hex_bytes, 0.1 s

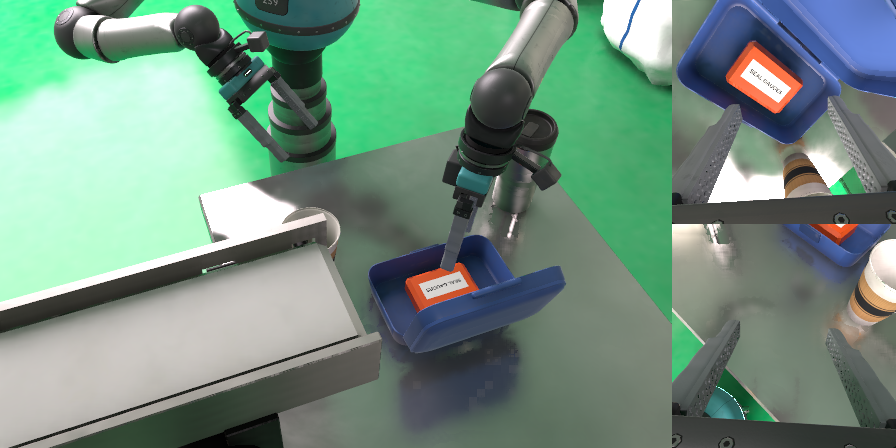R -68 755 826, 65 66 -37, -50 0 -87, 80. L 167 734 589, -11 98 -15, -40 -18 -90, 80. Camera 883, 0 76 65, 100 0 0

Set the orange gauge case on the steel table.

8008008008008008000007FA7CB87B7EF7836A3000
